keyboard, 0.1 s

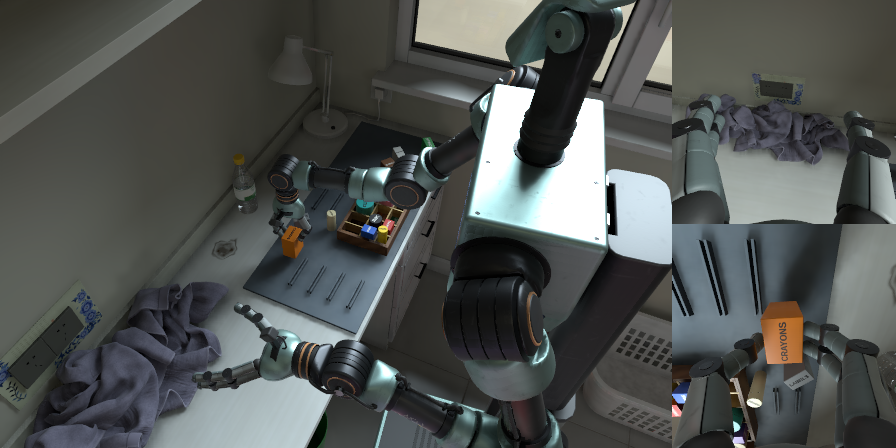R -138 1108 959, 0 100 0, -92 0 39, 37, tips 0 -28 146, 12 26 147, -12 26 147. L -208 818 454, -93 19 31, 31 0 95, 126, tips 0 75 145, 12 -74 147, -12 -74 147. Base. Camera 1210, -1 74 67, 100 1 0

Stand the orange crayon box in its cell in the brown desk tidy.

R> d18 r12 w9 x17 thumb 0 2 -1 index 0 -2 0 middle 0 -2 0
